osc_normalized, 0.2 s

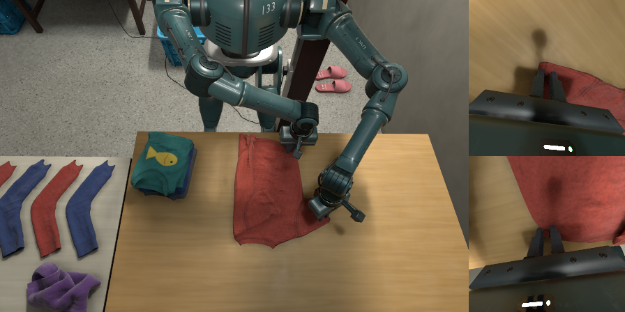R 385 172 16, -1 0 -100, 0 -100 0, 14. L 615 246 16, 18 10 -98, 49 -87 0, 12. Base. Camera 817 -42 859, -43 2 -90, 0 100 2

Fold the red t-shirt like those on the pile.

[-0.001, -0.009, 0.001, -0.007, -0.005, -0.001, 0.83, 0.000, -0.010, 0.003, 0.003, -0.010, 0.000, 0.83, 0.000, 0.000, 0.000]
